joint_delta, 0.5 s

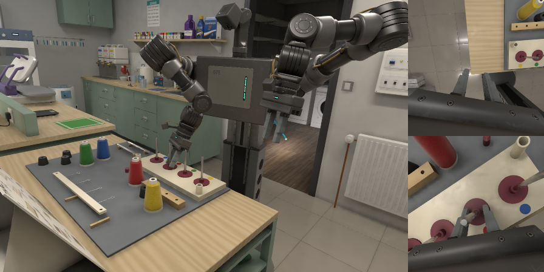R joints 107 -14 -130 131 -70 -18 81, 394 -111 46, 36 -22 -91, -52 -85 0, 30. L joints 136 48 -122 123 -69 19 -46, 472 310 265, 19 -10 -98, -48 -88 0, 30. Torso joints 777. Base. Camera 1160 506 476, -82 -49 -30, -53 85 4

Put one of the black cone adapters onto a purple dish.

R632552605562499622486500 B500500500
